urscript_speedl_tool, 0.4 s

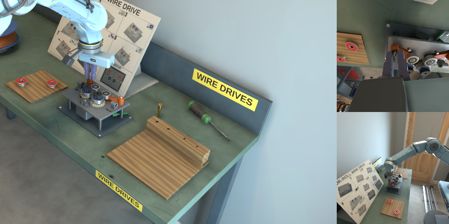R -170 618 1005, 0 100 -1, 95 0 -32, 9. Base. Camera 707, 8 59 81, 99 -14 0

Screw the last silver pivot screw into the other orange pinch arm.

speedl(in_tool([0.008, 0.002, 0.000, -0.01, -0.01, 2.20]), a=5)
rq_move(255)
set_base([0.000, 0.000, 0.000])
